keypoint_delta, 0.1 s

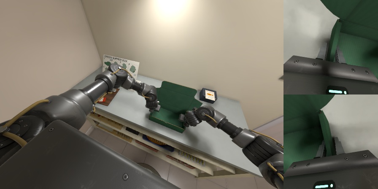R 339 694 354, 17 91 37, 91 0 -42, 26. L 108 695 468, 18 92 36, 90 -1 -43, 26. Base. Camera 1575, 0 73 68, 100 0 0

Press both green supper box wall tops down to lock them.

R502491499491496515516496503 L496491497519494505494494517 B500500500
